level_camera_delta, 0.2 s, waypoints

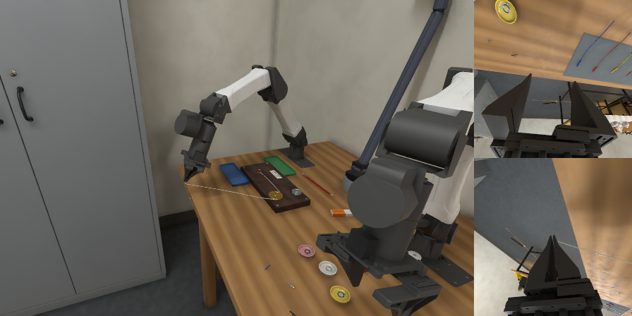R -163 445 780, -35 90 -27, 90 40 15, 3. L 213 366 284, -22 96 -19, 40 -9 -91, 75. Camera 510, 0 43 90, 100 -1 0

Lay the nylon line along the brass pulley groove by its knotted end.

R508499535504512490497 L500500501501499500500
